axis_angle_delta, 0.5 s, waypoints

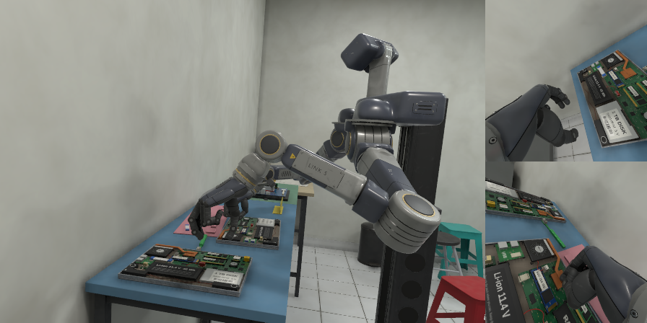R 480 -43 34, 4 19 -98, 76 63 15, 0, tips 21 44 80, 18 46 124, 6 43 74, -10 40 66, -22 39 59. L 433 427 153, 0 0 -100, -98 -20 0, 52, tips 15 -13 124, 24 -80 125, 7 -80 125, -10 -40 66, -22 -39 60. Base. Camera 259 1136 404, 17 -98 -11, -98 -18 7

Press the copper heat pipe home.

right position: -0.2 -0.1 -2.2; rotation: -0.52 0.86 0.00 1.0; thumb: 0.1 0.0 0.0; index: -0.1 0.4 0.1; middle: 0.0 0.0 0.0; ring: 0.0 0.0 0.1; little: 0.0 0.0 0.0
left position: 0.0 0.0 -0.1; gripper: 5.2; thumb: 0.0 0.1 0.0; ring: 0.0 0.0 0.0; little: 0.0 -0.1 0.0
base: 0.0 0.0 0.0
